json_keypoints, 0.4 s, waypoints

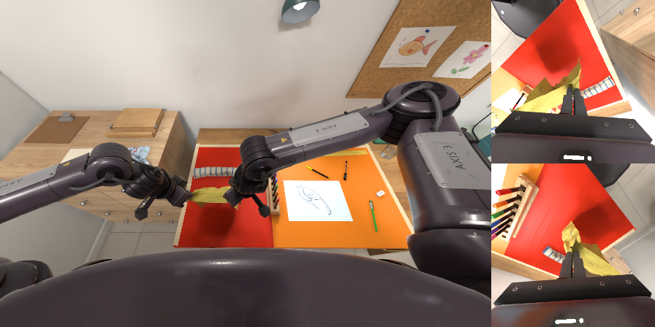R 360 33 981, 22 22 -95, -70 71 0, 2. L 360 205 980, 24 -20 -95, 64 77 0, 2. Base. Head 0 56. Camera 126 2 1528, 56 0 -83, 0 -100 0
{"right": {"points": [333.3, 6.9, 1094.6, 367.4, 25.6, 980.6, 351.8, 41.4, 980.6]}, "left": {"points": [330.8, 229.0, 1094.0, 366.7, 213.1, 980.1, 352.5, 196.1, 980.1]}, "base": [0.0, 0.0, 0.000], "head": [0.000, 0.977]}

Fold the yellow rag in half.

{"right": {"points": [334.1, 7.1, 1094.1, 367.5, 26.5, 980.0, 353.5, 40.7, 980.1]}, "left": {"points": [331.6, 228.8, 1094.3, 367.0, 212.2, 980.4, 354.2, 196.9, 980.4]}, "base": [0.1, -0.1, 0.000], "head": [-0.003, 0.977]}
